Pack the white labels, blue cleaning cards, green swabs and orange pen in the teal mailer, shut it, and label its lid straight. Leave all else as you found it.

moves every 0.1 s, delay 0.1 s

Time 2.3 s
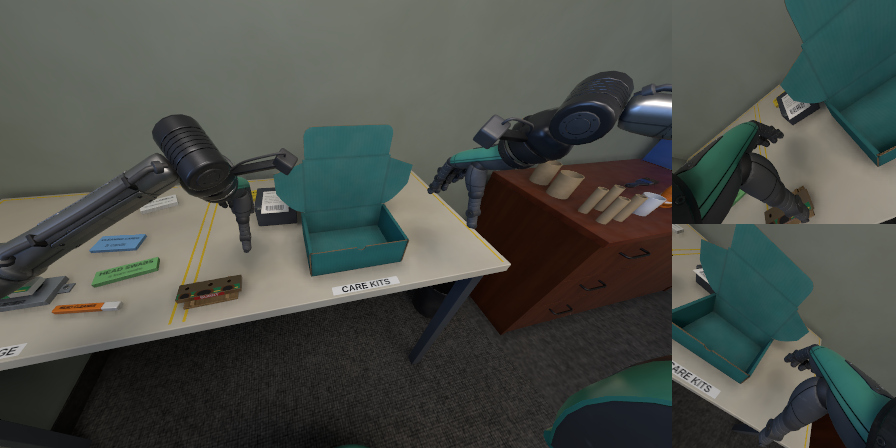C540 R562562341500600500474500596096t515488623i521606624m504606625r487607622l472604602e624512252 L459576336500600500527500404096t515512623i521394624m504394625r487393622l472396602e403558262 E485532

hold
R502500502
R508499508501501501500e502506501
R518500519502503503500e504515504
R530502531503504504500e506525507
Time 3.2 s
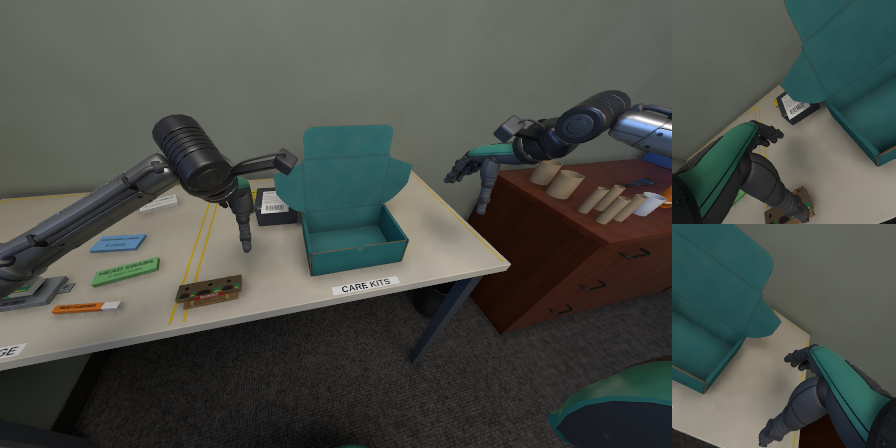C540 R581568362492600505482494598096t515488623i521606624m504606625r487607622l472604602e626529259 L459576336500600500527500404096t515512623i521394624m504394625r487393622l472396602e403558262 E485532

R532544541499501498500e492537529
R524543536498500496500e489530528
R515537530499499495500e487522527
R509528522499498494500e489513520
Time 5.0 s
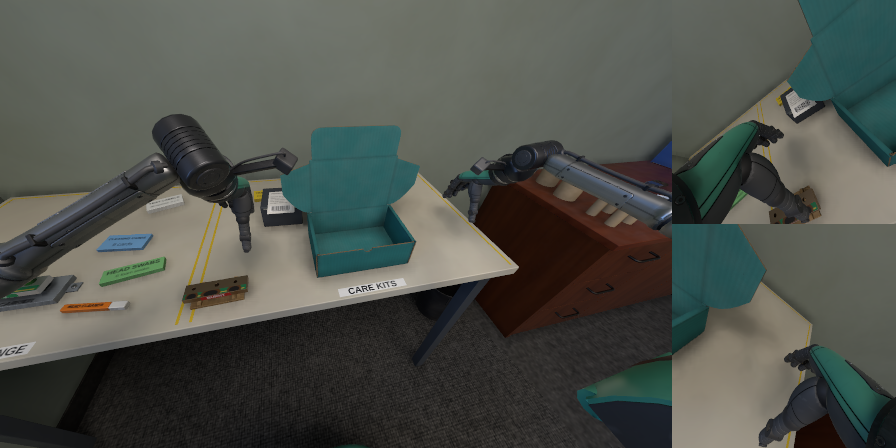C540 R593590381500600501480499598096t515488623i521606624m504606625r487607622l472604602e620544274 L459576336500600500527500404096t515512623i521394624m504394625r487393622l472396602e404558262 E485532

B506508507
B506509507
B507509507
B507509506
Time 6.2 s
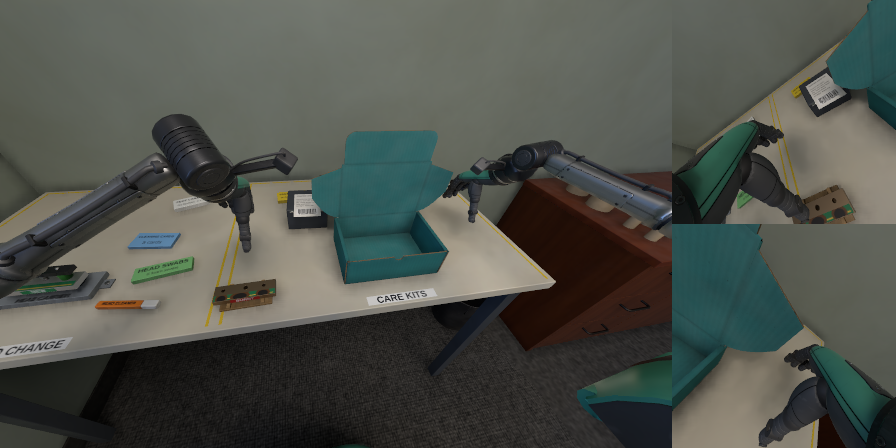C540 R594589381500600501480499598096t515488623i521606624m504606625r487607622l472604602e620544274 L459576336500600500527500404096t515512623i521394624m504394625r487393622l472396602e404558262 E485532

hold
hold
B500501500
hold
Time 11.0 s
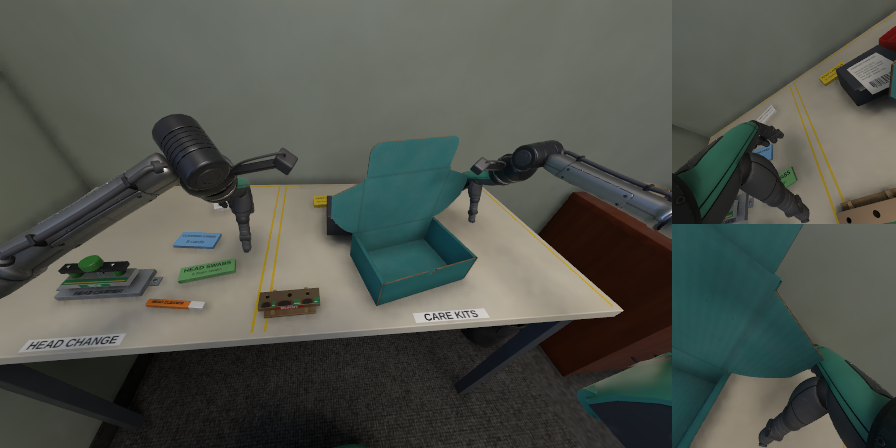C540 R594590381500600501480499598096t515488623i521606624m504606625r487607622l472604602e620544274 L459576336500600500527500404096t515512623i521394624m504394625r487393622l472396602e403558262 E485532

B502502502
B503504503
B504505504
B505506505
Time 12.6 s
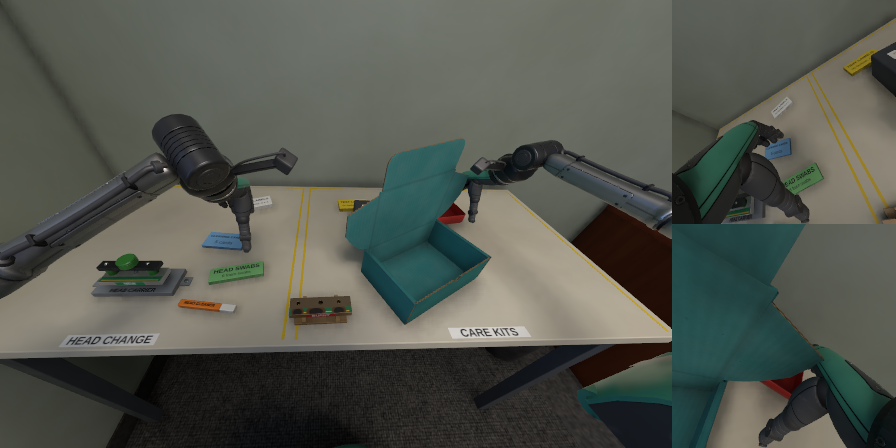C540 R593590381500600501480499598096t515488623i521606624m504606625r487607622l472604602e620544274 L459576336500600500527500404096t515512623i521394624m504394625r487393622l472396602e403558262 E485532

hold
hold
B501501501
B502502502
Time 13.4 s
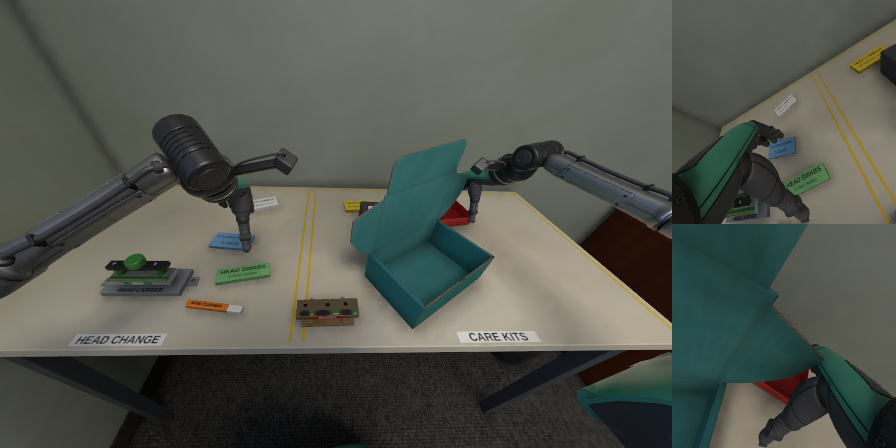C540 R593590381500600501480499598096t515488623i521606624m504606625r487607622l472604602e619544274 L459576336500600500527500404096t515512623i521394624m504394625r487393622l472396602e403558262 E485532

B506508506
B506509507
B507509507
B507508507
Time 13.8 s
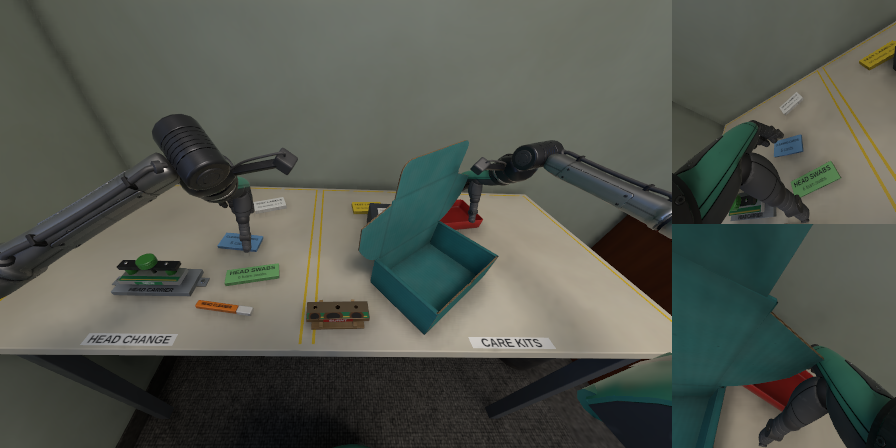C540 R594590381500600501480499598096t515488623i521606624m504606625r487607622l472604602e620544274 L459576336500600500527500404096t515512623i521394624m504394625r487393622l472396602e404558262 E485532

B507508507
B506508507
B505508506
B505507505
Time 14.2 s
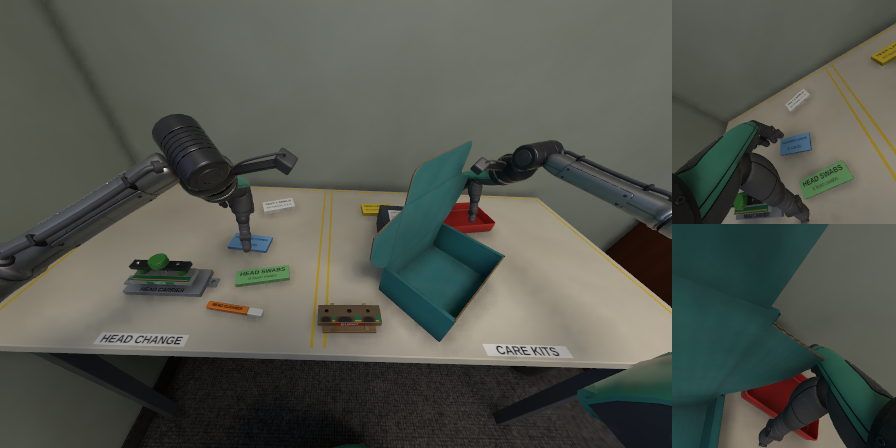C540 R593590381500600501480499598096t515488623i521606624m504606625r487607622l472604602e620544274 L459576336500600500527500404096t515512623i521394624m504394625r487393622l472396602e404558262 E485532

B504505504
B504504503
B503503503
hold
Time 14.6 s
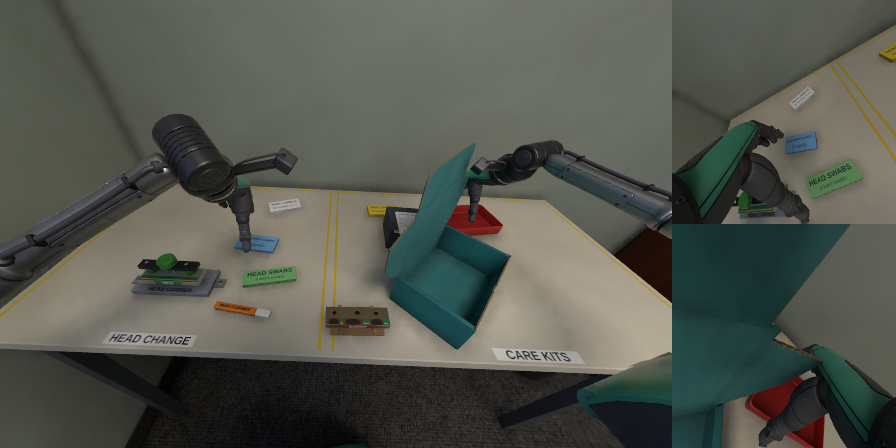C540 R593590381500600501480499598096t515488623i521606624m504606625r487607622l472604602e620544274 L459576336500600500527500404096t515512623i521394624m504394625r487393622l472396602e404558262 E485532

hold
B501501501
B502503502
B503504503
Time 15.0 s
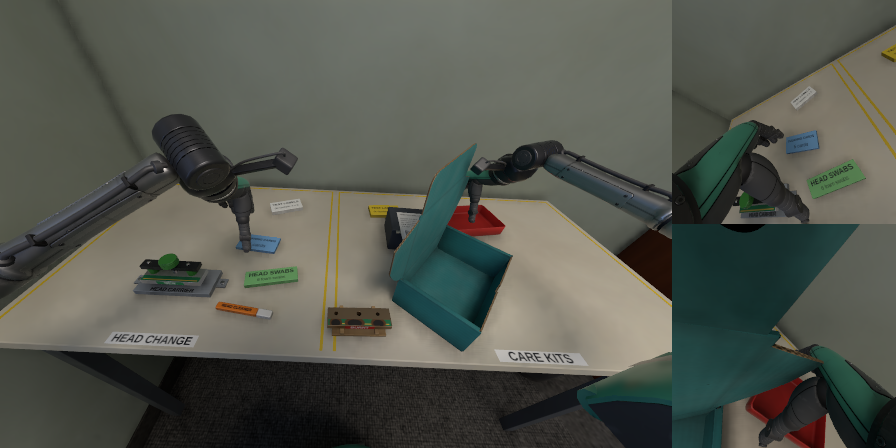C540 R593590381500600502480498598096t515488623i521606624m504606625r487607622l472604602e620544274 L459576336500600500527500404096t515512623i521394624m504394625r487393622l472396602e403558262 E485532

B504505504
B505506505
B505507505
B506508506
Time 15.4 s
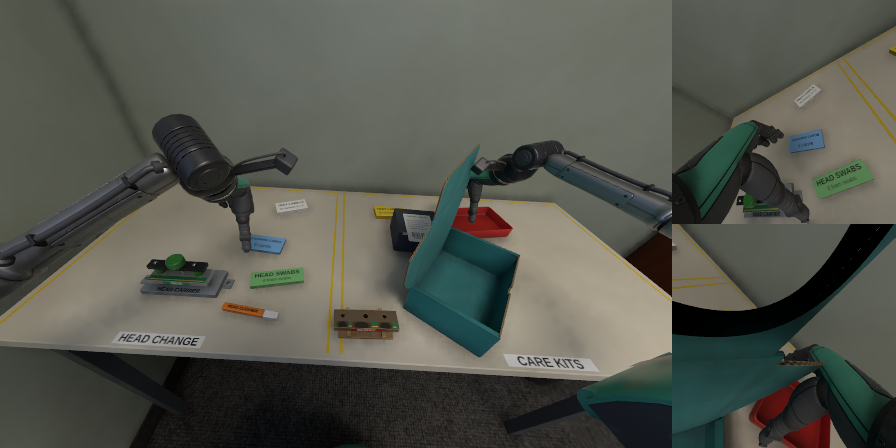C540 R594590381500600501480499598096t515488623i521606624m504606625r487607622l472604602e620544274 L459576336500600500527500404096t515512623i521394624m504394625r487393622l472396602e403558262 E485532

B506508507
B507509507
B507509507
B507509507
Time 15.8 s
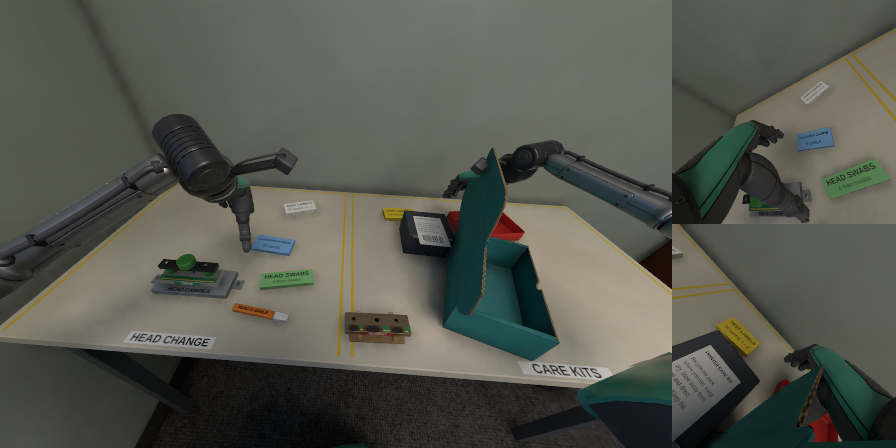C540 R593590381500600501480499598096t515488623i521606624m504606625r487607622l472604602e620544274 L459576336500600500527500404096t515512623i521394624m504394625r487393622l472396602e403558262 E485532

B506508506
B505507506
B505506505
B504505505
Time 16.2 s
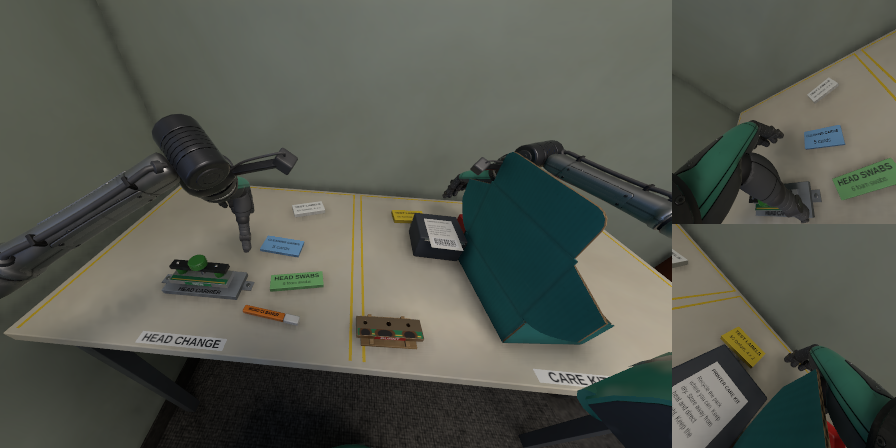C540 R593590381500600502480498598096t515488623i521606624m504606625r487607622l472604602e620544274 L459576336500600500527500404096t515512623i521394624m504394625r487393622l472396602e403558262 E485532

B503504503
B502503502
hold
B501501501
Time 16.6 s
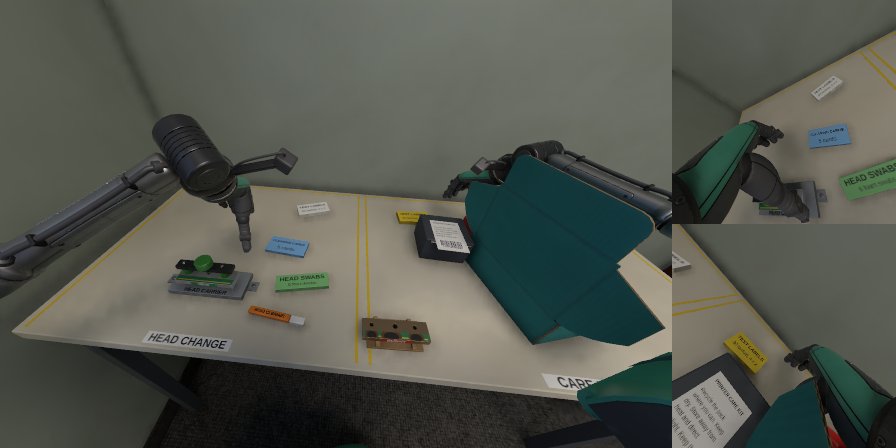C540 R594590381500600501480499598096t515488623i521606624m504606625r487607622l472604602e620544274 L459576336500600500527500404096t515512623i521394624m504394625r487393622l472396602e403558262 E485532

B501501502
B502503502
B503504503
B505505504
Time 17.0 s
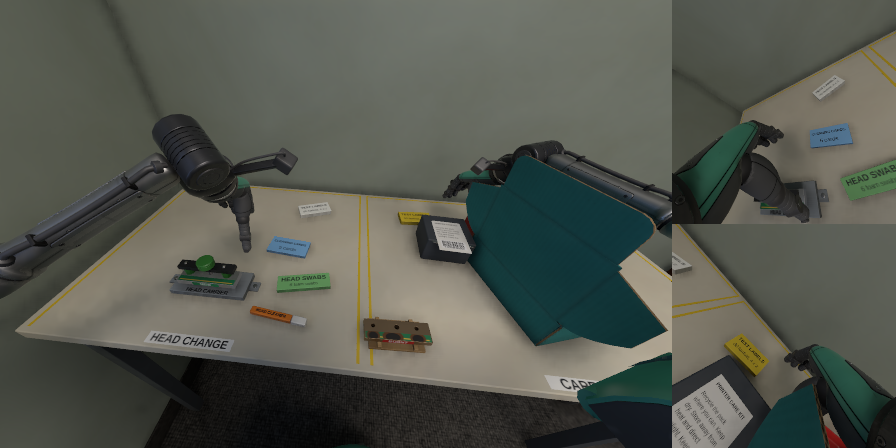C540 R593590381500600502480498598096t515488623i521606624m504606625r487607622l472604602e619544274 L459576336500600500527500404096t515512623i521394624m504394625r487393622l472396602e403558262 E485532

B505506506
B506508506
B506508506
Rt501499500 B507508506
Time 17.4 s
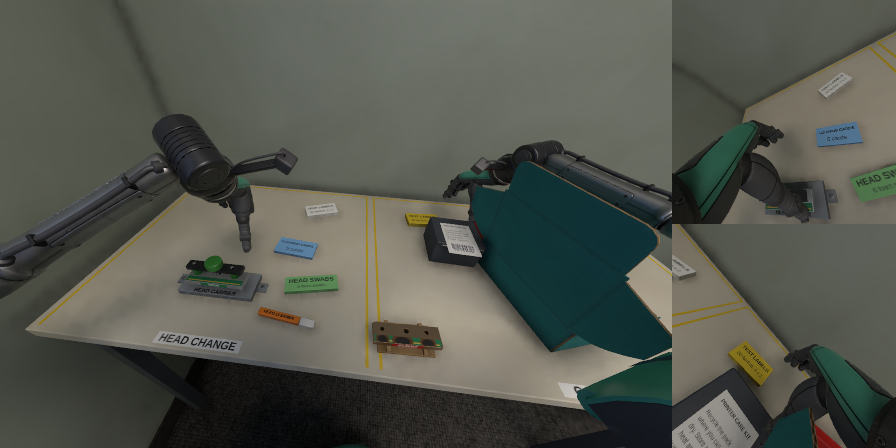C540 R593590381500600501480499598096t515488623i521606624m504606625r487607622l472604602e620544274 L459576336500600500527500404096t515512623i521394624m504394625r487393622l472396602e404558262 E485532

B506508507
B507509507
B506509507
Rt500501500 B506508506
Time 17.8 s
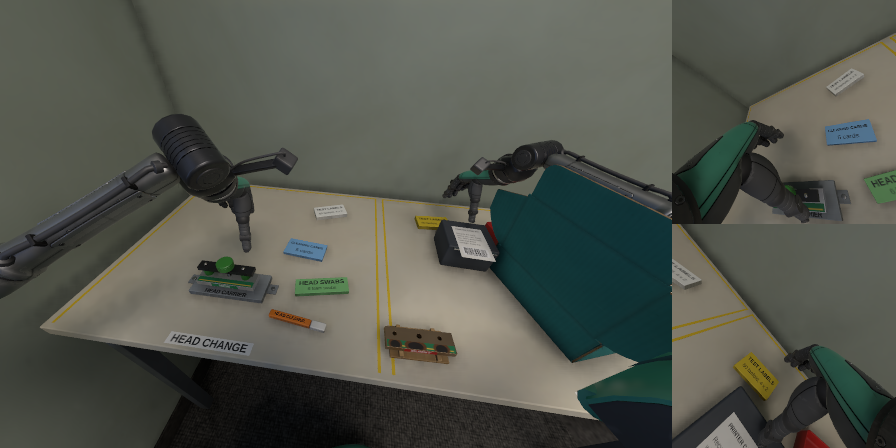C540 R593590381500600501480499598096t516487623i521606624m504606625r487607622l472604602e620544274 L459576336500600500527500404096t515512623i521394624m504394625r487393622l472396602e404558262 E485532

B505507506
B505506505
B504505504
B503504503
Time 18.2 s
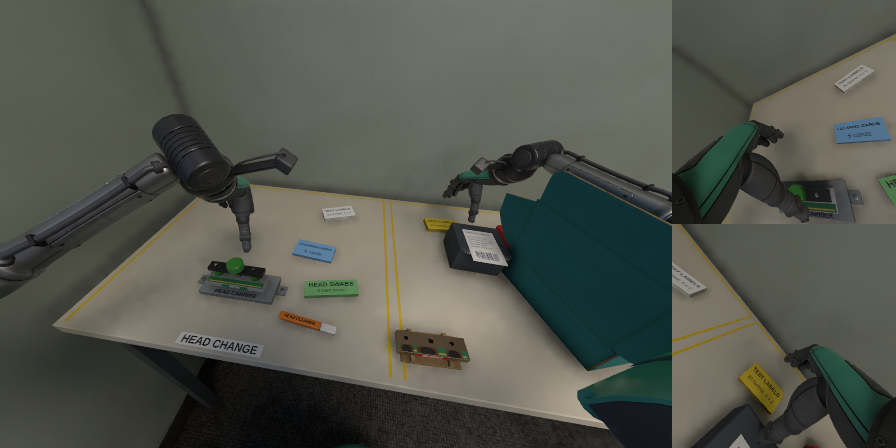C540 R593590381500600501480499598096t516488623i521606624m504606625r487607622l472604602e620544274 L459576336500600500527500404096t515512623i521394624m504394625r487393622l472396602e404558262 E485532

hold
B501501501
B502501501
B503504503
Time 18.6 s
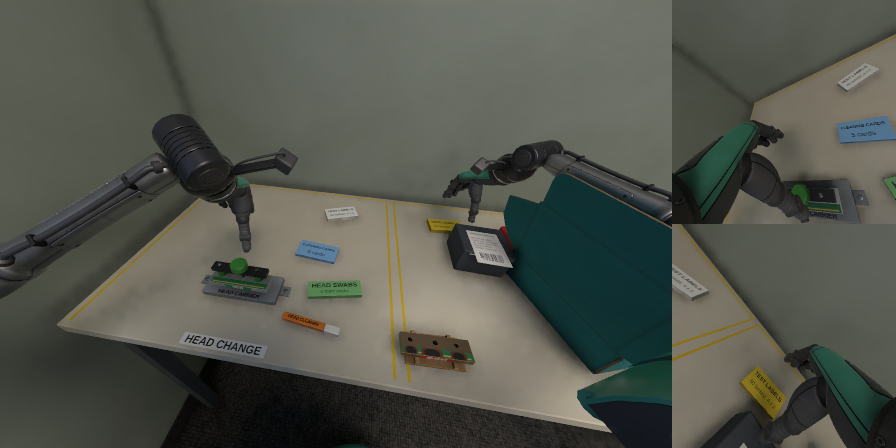C540 R593590381500600501480499598096t516488623i521606624m504606625r487607622l472604602e620544274 L459576336500600500527500404096t515512623i521394624m504394625r487393622l472396602e403558262 E485532

B504505504
B504505504
B503503503
hold
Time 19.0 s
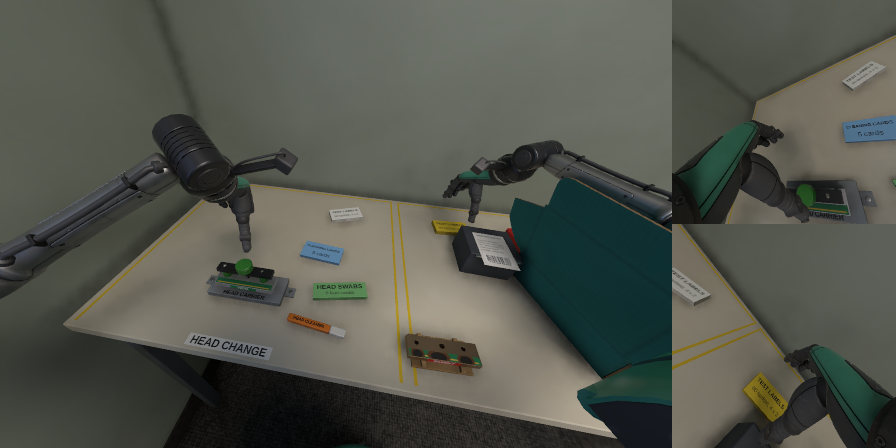C540 R594590381500600501480499598096t516488623i521606624m504606625r487607622l472604602e620544274 L459576336500600500527500404096t515512623i521394624m504394625r487393622l472396602e404558262 E485532

hold
hold
hold
hold
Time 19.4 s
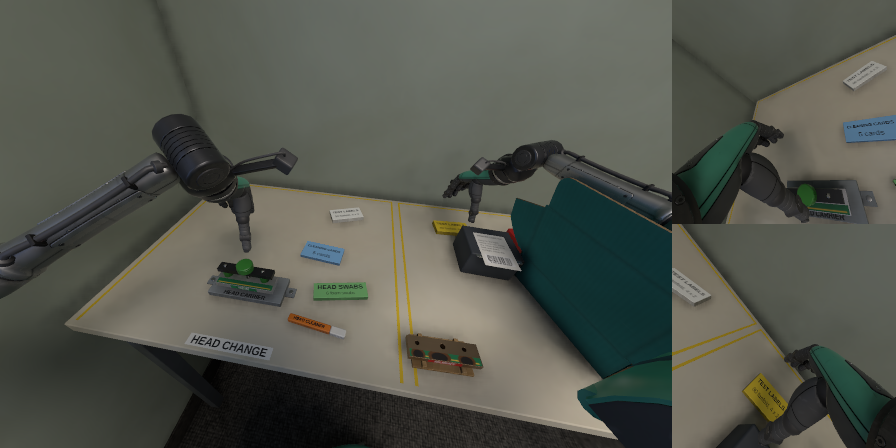C540 R593590381500600502480499598096t516488623i521606624m504606625r487607622l472604602e619544275 L459576336500600500527500404096t515512623i521394624m504394625r487393622l472396602e403558262 E485532

hold
hold
hold
hold
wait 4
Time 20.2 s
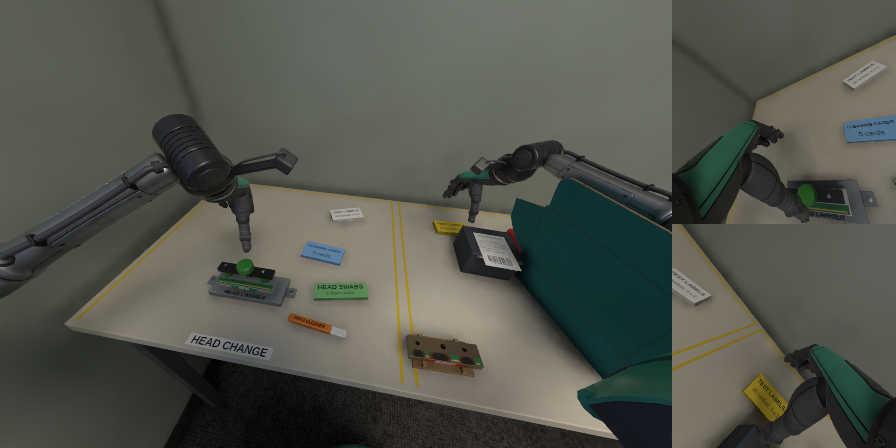C540 R594590381500600501480499598096t516488623i521606624m504606625r487607622l472604602e620544274 L459576336500600500527500404096t515512623i521394624m504394625r487393622l472396602e403558262 E485532

R487494496t499508502i500498501m500498500r500498500l500499501 L511505506500504500500t500498501i500502501m500502500r500502500l500501501
R472489492t499511502i500493501m500492500r500492500l500495503 L523511513500509500500t500493501i500507501m500508500r500508500l500505503
R458483488i500489501m500488500r500488500l500492504 L536518520501514500500t500489501i500511501m500512500r500512500l500508504
R450480486i500494500m500488500r500489500l500492504 L542521524501517500500t500493500i500506500m500510500r500510500l500508504
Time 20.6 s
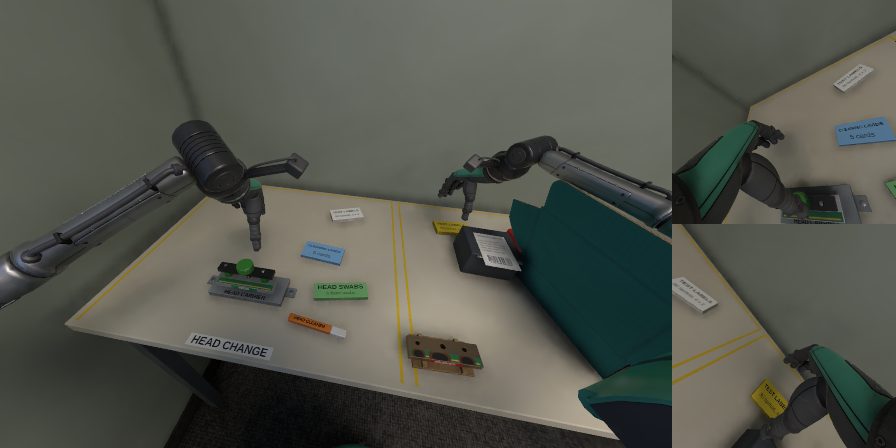C540 R584586378500600502480498598086t515498625i521598626m504599625r488599622l472600605e620543274 L467580340500600500516500401089t515506624i521402626m504401625r488400622l472400605e408559265 E485532

R446478485t500503500i500496500m500495500r500495500l500497501 L546523526501519500500t500495500i500504500m500505500r500505500l500503501
R445477485r500497500l501498501 L547523526501520500500t500495501i500503500r500502500l500502501
R445477484t501516501i500490501m500497500r500499500l501498501 L546524525501519500500t500486501i500508501m500504500e530503514
R445477484500499501500t500501500i500497500m500499500 L544524524502518499500t500499500i500501500m500501500l501502501e530501513
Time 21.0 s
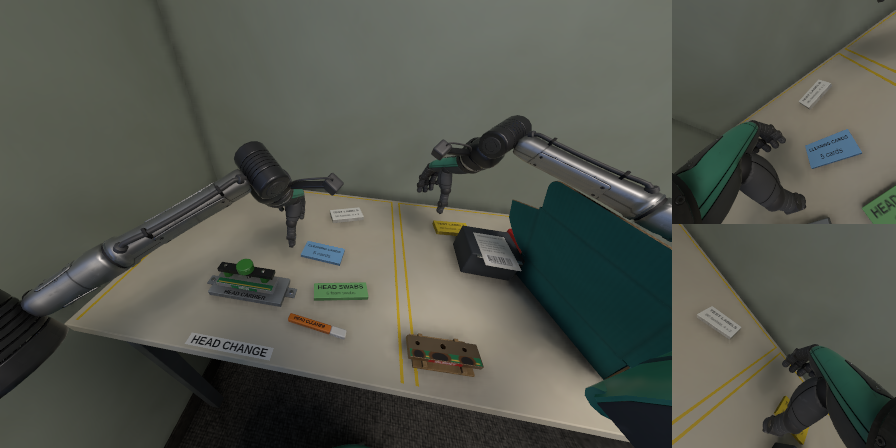C540 R562577372500600502480498598076t515503625i521593626m504594625r488593622l472596607e616545279 L486590351499600500490500401075t515497625i521407626m504406625r488406622l472404607e421561272 E485532

R446478484t500511500i500494500m500496500 L535521521502515499500i500499500l500501500
R449479484t500493499i500503499m500501500 L526515515502511499500
R457483487 L514508508501506499500
R468487490m500501500e485499516 Ll501501501
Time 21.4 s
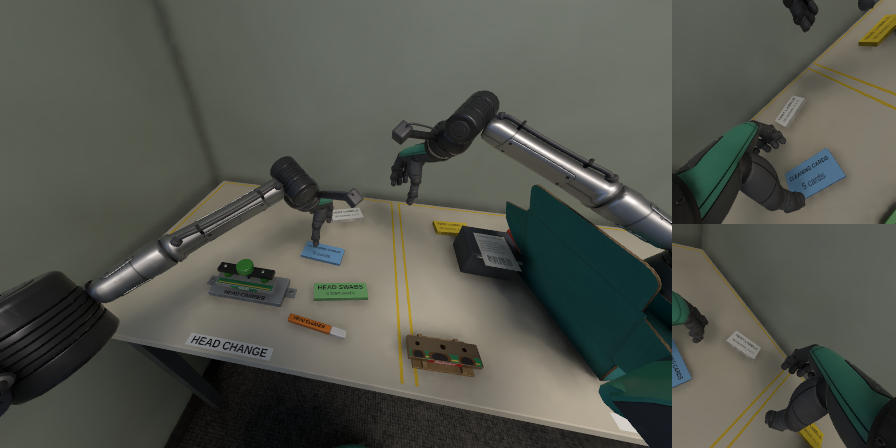C540 R543569366500600502480498598069t515507625i521590625m504591625r488593622l473594607e611547286 L497596357500600501474501403077t515499624i521407626m504407625r488406622l472405607e428561275 E485532

R482493494 Ll501502501
L500499500501500500500
L500500500l500499500
hold
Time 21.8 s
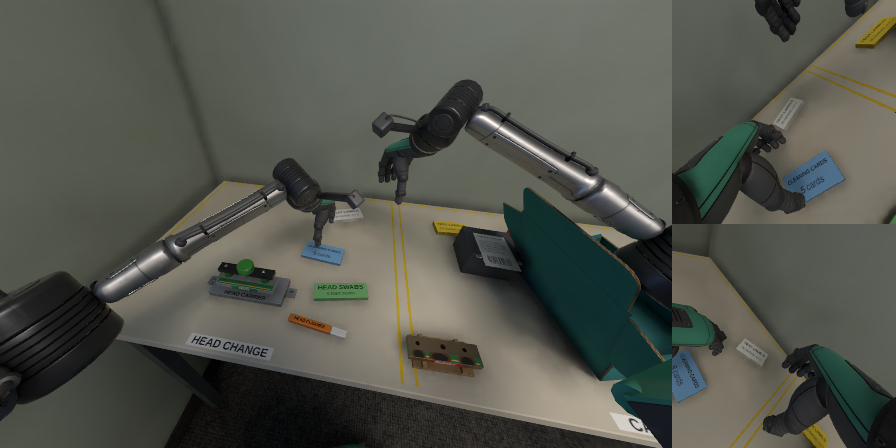C540 R537567364500600502480498598076t515502625i521592625m504592625r488593622l473594607e607547290 L497597358500600502473502404077t515499624i521407626m504407625r488406622l473407608e430562275 E485532

hold
hold
R499499500
L499499500
hold
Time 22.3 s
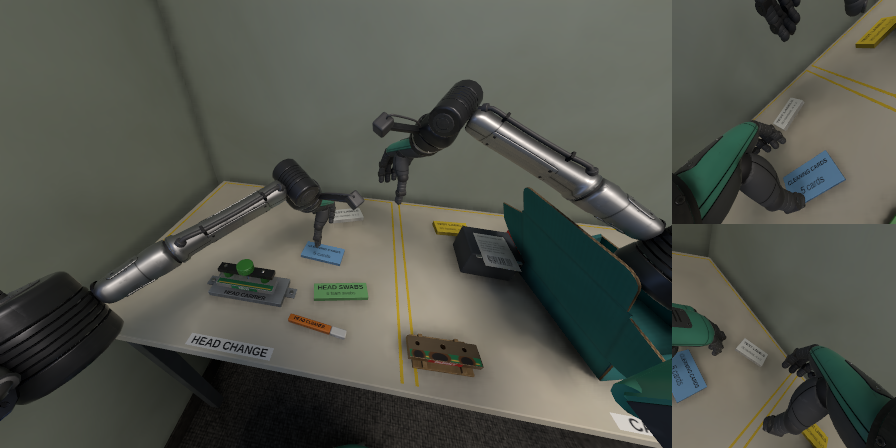C540 R537567364499600502480498598076t515502625i521592625m504592625r488593622l473594607e607547290 L497597358500600502473502404077t515499624i521407626m504407625r488406622l473405607e429562275 E485532

hold
hold
L500509496
L500519494
L500525494500499500500
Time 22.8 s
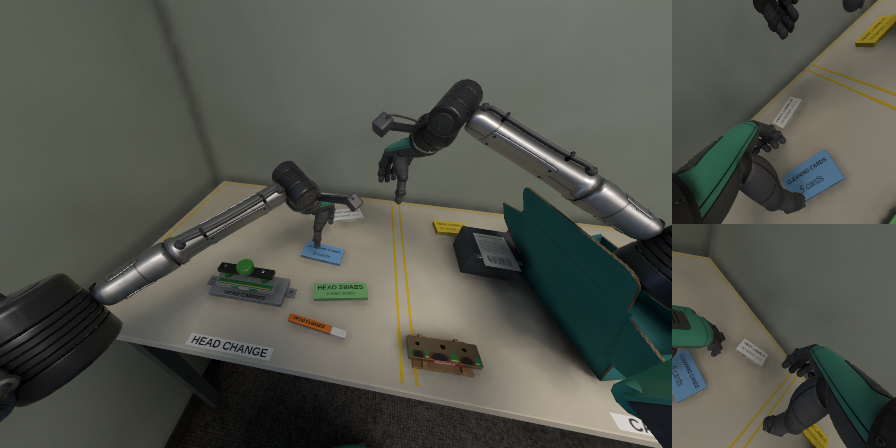C540 R537567364499600502480498598076t515502625i521592625m504592625r488593622l473594607e607547290 L497599357500600502473502404077t515499624i521407626m504407625r488406622l473405607e429562275 E485532

L501524495
L501522497
L500519499t500497500i500502500m500503500r500503500l500501501
L499517500t500495500i500504500m500505500r500505500l500503501
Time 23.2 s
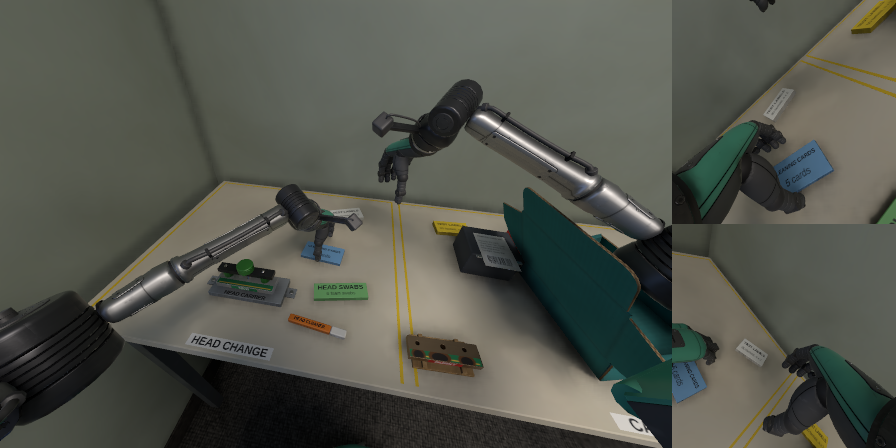C540 R537567364499600502480498598076t515502625i521592625m504592625r488593622l473594607e607547290 L497608356500600502474502403077t515499624i521407626m504407625r488406622l473405607e429567272 E485532

L500516500t500495500m500505500r500505500l500504502
L500513500t500495500i500504500m500505500r500505500l500506501
L500509499t500495500i500504500m500505500r500505500l500505500
L499507499i500504500m500505500r500505500l500505500
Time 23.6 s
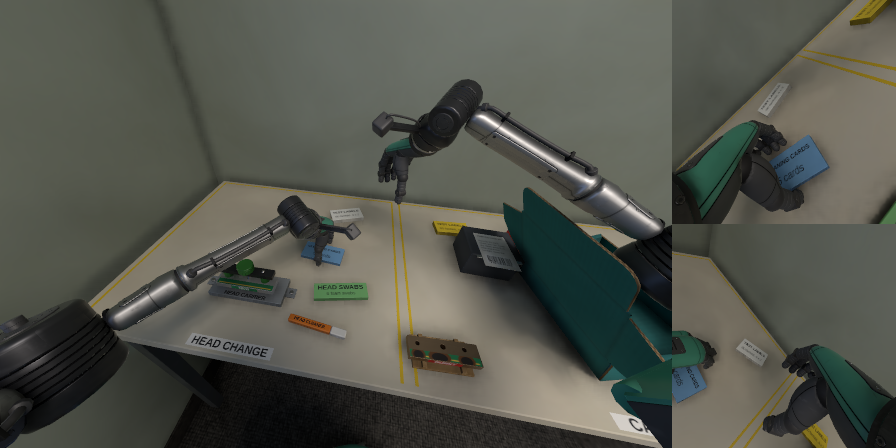C540 R537567364499600502480498598076t515502625i521592625m504592625r488593622l473594607e607547290 L497614356500600502474502403068t515495624i521411626m504413625r488412622l473412609e430570272 E485532

Lt500494500i500504500m500505500r500505500l500505500
Lt500494500i500504500m500505500r500505500l499506500
Li500504500m500505500r500505500
Li500504500m500505500r500505500l500505500
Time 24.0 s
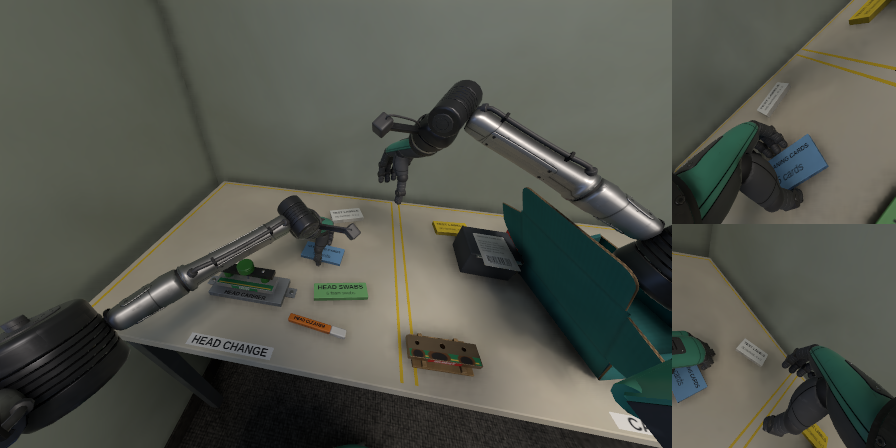C540 R537567364499600502480498598076t515502625i521592625m504592625r488593622l473594607e607547291 L497614356500600501474501403061t515494624i521417626m504419625r488419622l472420609e430570272 E485532

Lt500493501i500505500m500505500r500505500l500506500
Li500505500m500505500r500505500l500506500
Li500505500m500505500r500505500l500505500
Li500505500m500505500r500505500l500505500
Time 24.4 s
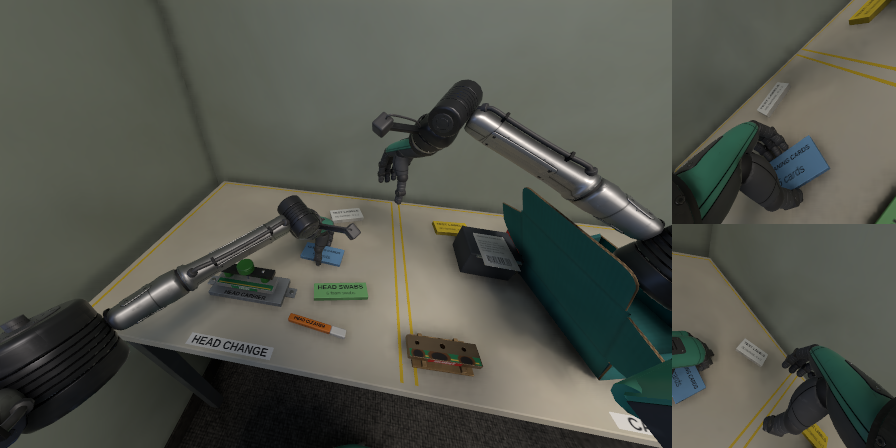C540 R537567364499600502480498598076t515502625i521592625m504592625r488593622l473594607e607547291 L497614356500600501474501403055t515494624i521422626m504424625r488425622l472427609e430570272 E485532

Lt500499500i500505500m500502500r500505500l500505500
Li500506500m500499500r499500500l500505500
Li500506500m500499500r500499500l500505500
L499506499i500506500l500505500
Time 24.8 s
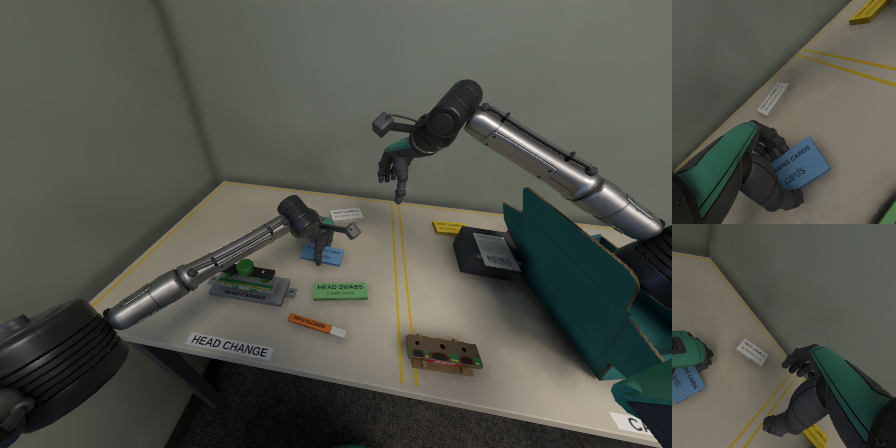C540 R537567364499600502480498598076t515502625i521592625m504592625r488593622l473594607e607547290 L497614356500600502474502403055t515495624i521426626m504425625r487427622l472432609e430570272 E485532

L499503499t501493500i500503499m500502499r500501500l500497500
L499500499t501488500i500505499m500504499
L499499500t501482499i500508498m500505499r500502500
L500499500500500500500r500502499
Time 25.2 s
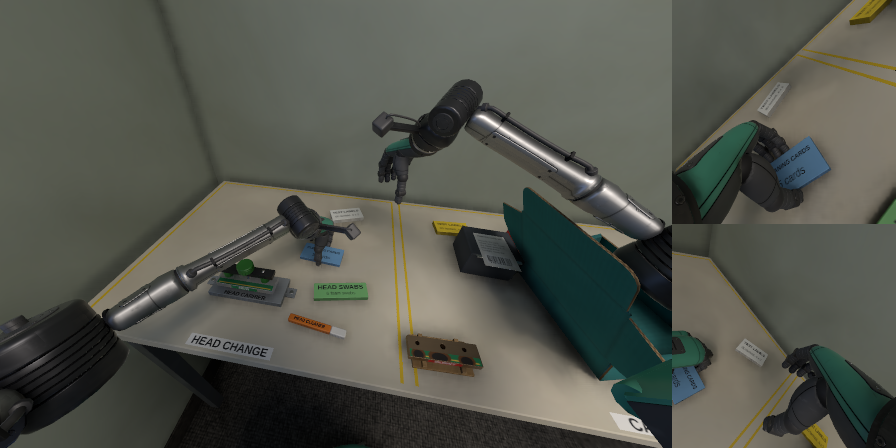C540 R537567364499600502480498598076t515502625i521592625m504592625r488593622l473594607e607547290 L497614356500600502474502403052t515494624i521427626m504426625r487427622l472430609e430570271 E485532

L500499500t500482499i500510498m500505499r500503499l500502500
hold
Lr500502500
Lm500505499
R496505506 L499493499500499500500
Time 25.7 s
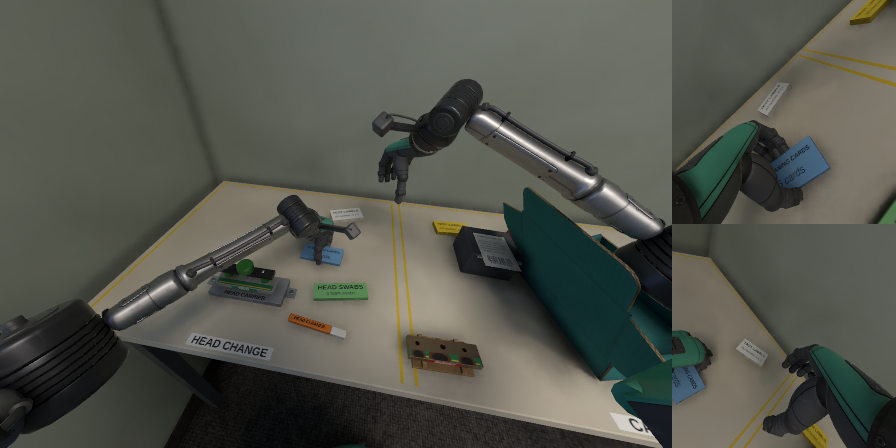C540 R537567364499600502480498598076t515502625i521592625m504592625r488593622l473594607e607547290 L497613356500600502474502403051t515493624i521427626m504427625r487427621l472432609e429570271 E485532

R490513516 L498482498500496500500e496492503
R482523528 L493471491500492500500e489490502
R476530538 L484465481500487500500
R472535543 L477461472500483500500
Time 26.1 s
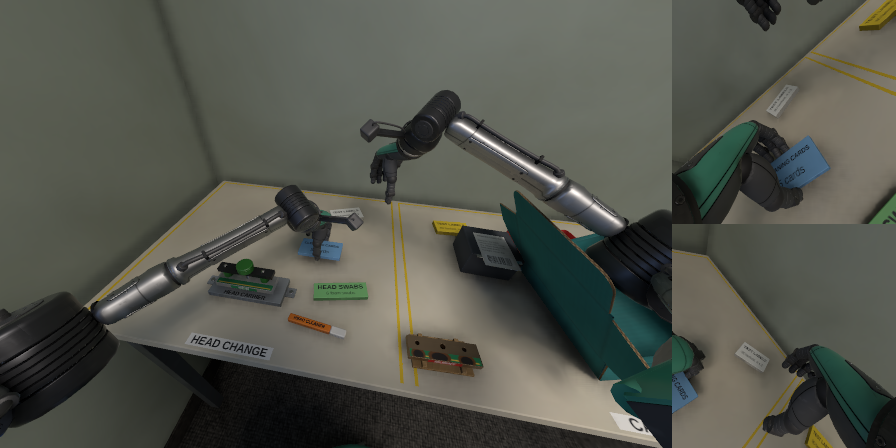C540 R532573372499600501479499598076t515501625i521592625m504592625r488593622l473594607e602549294 L495605353500600502482502402051t515493624i521427626m504427625r487427622l472432609e427567272 E485532

R470536545 L474459469500481500500
R471536545 L474459468499480500500
R472535545e452506519 L474459468499480501500
R476531540 L477464471499482501500
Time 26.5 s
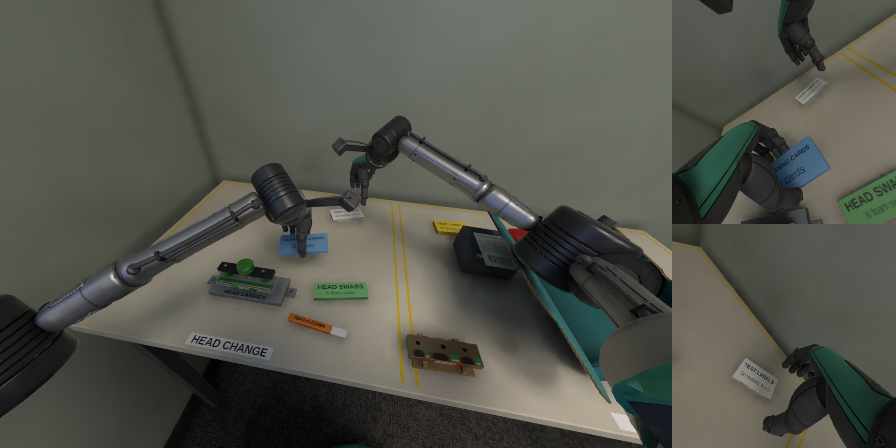C540 R521587390500600501479499598076t515501625i521592625m504592625r488593622l473594607e585554303 L485589341500600503508502400051t515493624i521427626m504427625r487427622l472432609e419565269 E485532

R480525532 L482472477499485501500
R487516520 L488483485499490500500
R494507509 L495492493
L499497498
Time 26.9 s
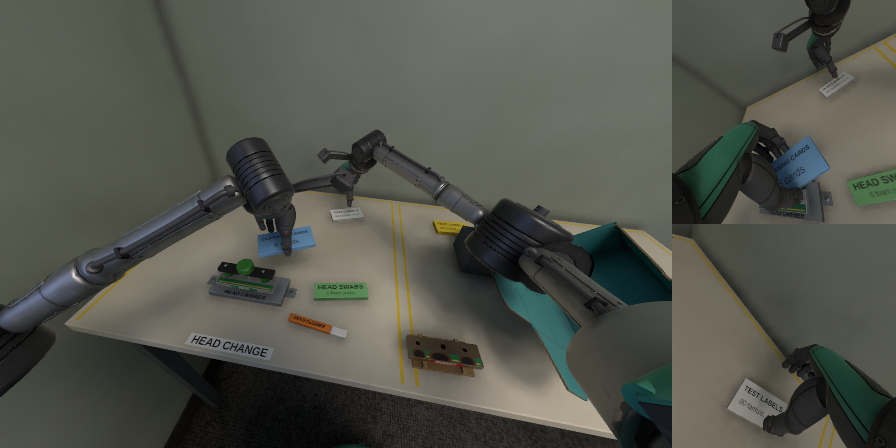C540 R513597402500600501479499598076t515501625i521592625m504592625r488593622l473594607e568555308 L478579332500600502526502404051t515493624i521427626m504427625r487427622l472432609e415562269 E485532

hold
hold
R502509496
R503518493
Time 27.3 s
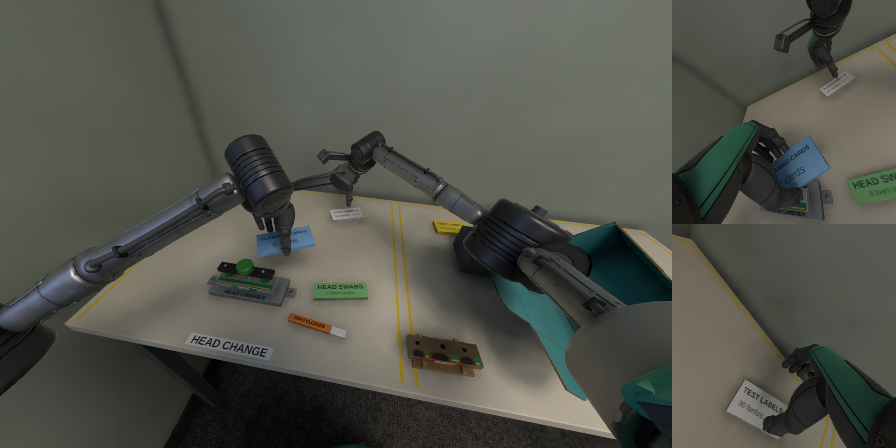C540 R513598402499600502479498598076t515501625i521592625m504592625r488593622l473594607e569556308 L479579332500600502526502404051t515493624i521427626m504427625r487427622l472432609e415562269 E485532

R504524492
R503523493
R502521496
R501519498t500502500i500496500m500497500r500497500l500498501
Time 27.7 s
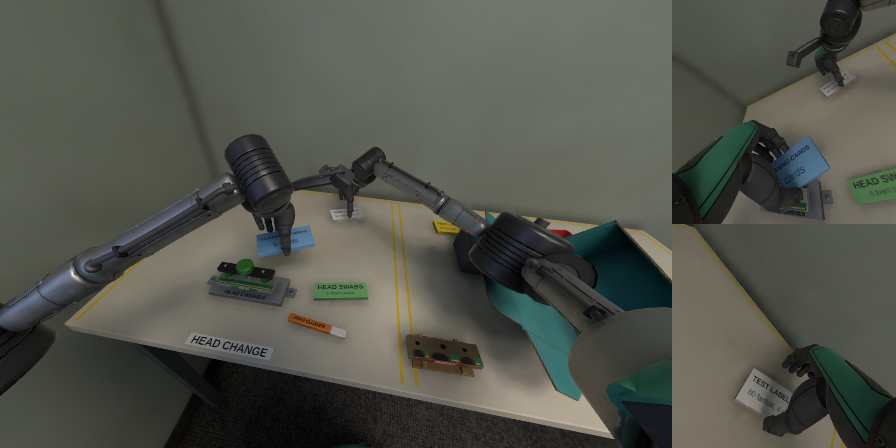C540 R515607399499600502480498598076t515501625i521592625m504592625r488593622l473594607e572560306 L478579332500600502526502404051t515493624i521427626m504427625r487427622l472432609e415562269 E485532

R499517500t500504500i500493500m500495500r500495500l500496502
R500516499m500495500
R500513500t500504500i500494500m500495500r500495500l500496501
R500510500t500504500i500494500m500495500r500495500l500495500
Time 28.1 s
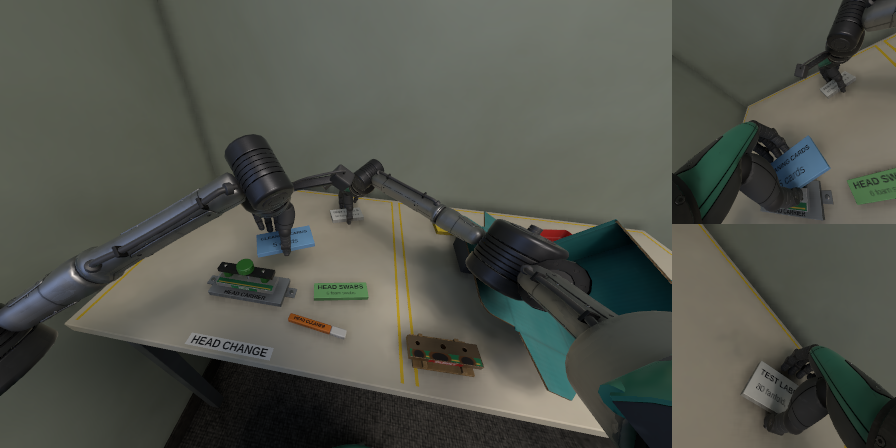C540 R515612399499600502479498598068t515504625i521586625m504587625r488589622l473590609e571562305 L479579332500600502526502404051t515493624i521427626m504427625r487427622l472432609e415562269 E485532

Ri500494500m500495500r500495500l500495500
Rt500505500i500494500m500495500r500495500l500495500
R501510500t501506500i500495500m500495500r500495500l500495500
Ri500495500m500495500r500495500l500495500
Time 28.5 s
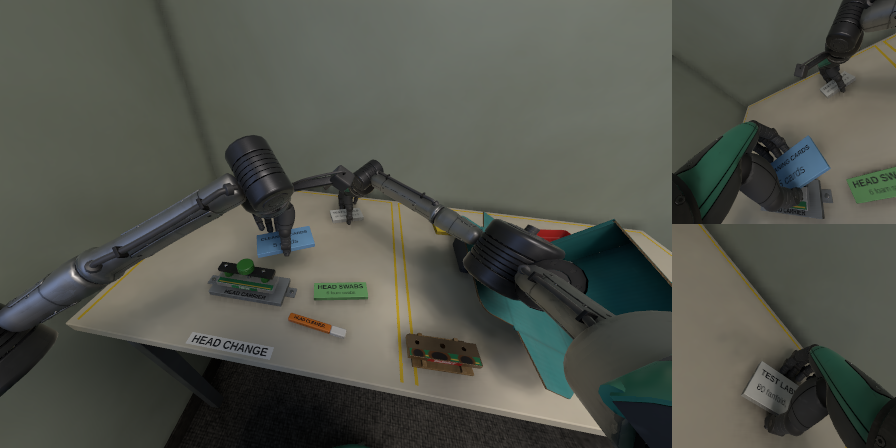C540 R514613400499600502479498598063t514503624i521578625m504584625r488582622l473583609e570562306 L479579333500600502526502404051t515493624i521427626m504427625r487427622l472432609e415562269 E485532

Ri500495500r500495500l500495500
Rt501508500i500496500m500495500r500495500l500495500
Ri500496500m500495500r500495500l500495500
Ri500496500m500495500r500495500l500495500
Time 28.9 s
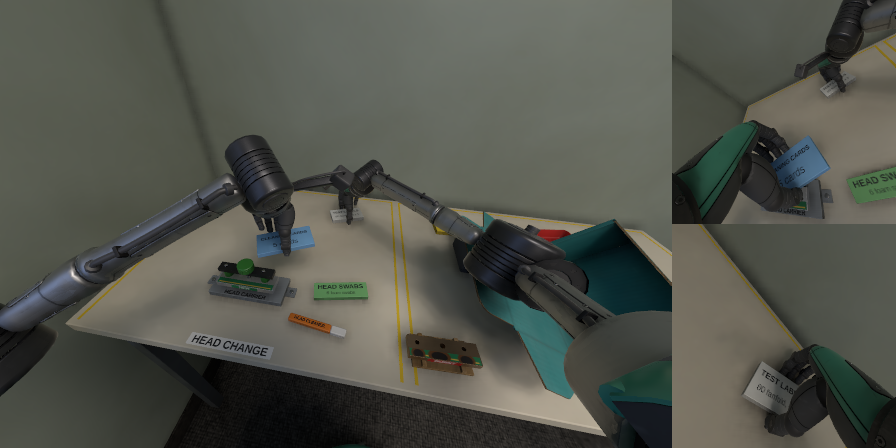C540 R514613400499600502479498598058t514504624i521575625m504580625r488576622l473576609e570563306 L478579333500600502526502404051t515493624i521427626m504427625r487427622l472432609e415562269 E485532

Rt501508500m500495500r500495500l500495500
Rt501508501i500495500m500495500r500495500l500495500
Rt501509501m500495500r500495500l500495500
Rt501504501i500495500m500495500r500500499l500495500
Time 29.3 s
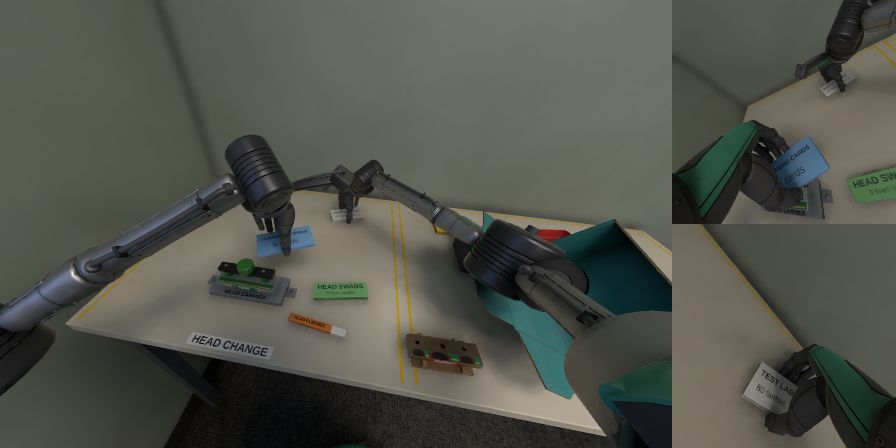C540 R514613400499600502479498598054t514505624i521573625m504575625r488572622l473571609e570563306 L478579333500600502526502404051t515493624i521427626m504427625r487427622l472432609e415562269 E485532

R501509499i500497500m500495500r500501500l500495500 Lt499483499i499510498m500506499r501502500
R501505499t500503500i500499500m500495500l500495500
R501501499t501506500i500497499m500500499l500502500
R501500499t501512500i500494499m500499499r500498500
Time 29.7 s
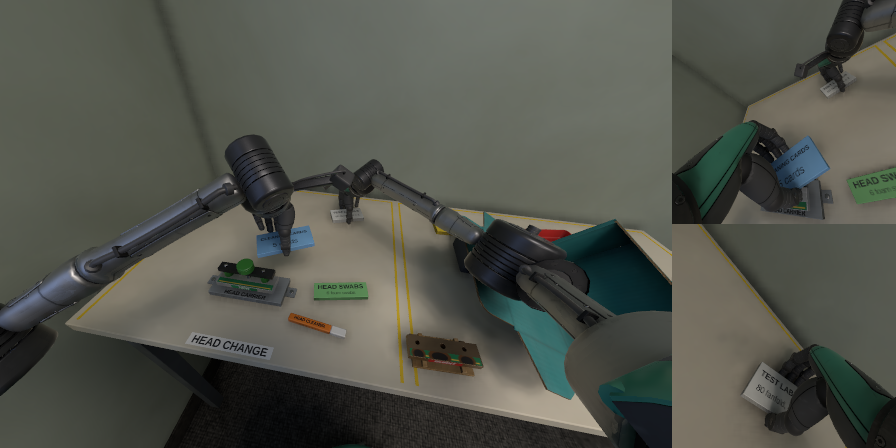C540 R514612399499600502479498598051t515506624i521573626m504572625r488572622l473565609e571562305 L479579332500600502526502404051t514493624i520427625m504427626r488428622l472432609e415562269 E485532

Rt501517499i500491498m500498499
Rt501518499m500496499r500497499
Rt500518499i500490498m500495499l500499500
R500498500
R500488500m500495499e503492502
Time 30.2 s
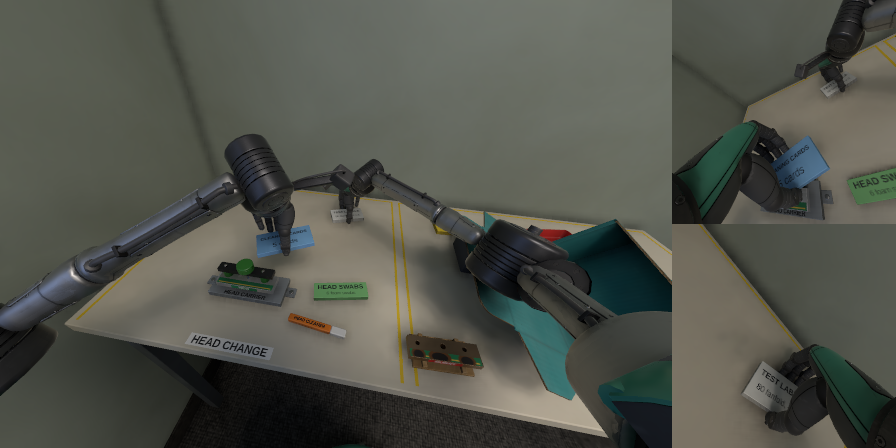C540 R515612399499600502480498598049t515508624i521572625m504572625r487571622l472569609e571562305 L479579332500600502526502404051t514493624i520427625m504427626r488428622l472432609e415562269 E485532

R500477501
R500468501
R500468499
R500466500
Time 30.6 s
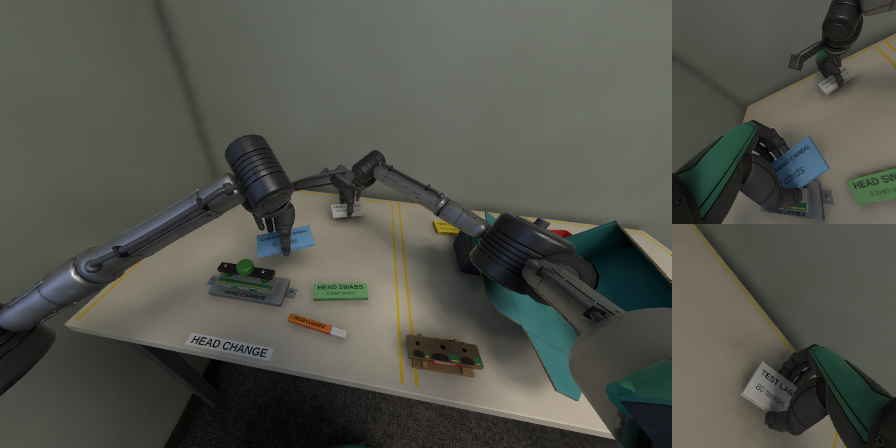C540 R515605399499600502480498598049t515508624i521572625m504572625r487571621l472568609e572559306 L479579332500600502526502403051t514493624i520427625m504427626r488428622l472432609e415562269 E485532

R500467500
R500467500
R500468500
R500467500
